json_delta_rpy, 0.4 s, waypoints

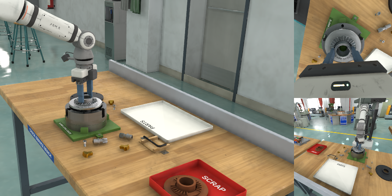R 529 81 125, 1 0 -100, 79 61 1, 53. Camera 98 -1075 580, 49 80 -35, 86 -51 4

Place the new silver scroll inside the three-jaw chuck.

{"arm": {"position": {"x": 0.1, "y": 0.0, "z": -19.5}, "grip": 0.39}}
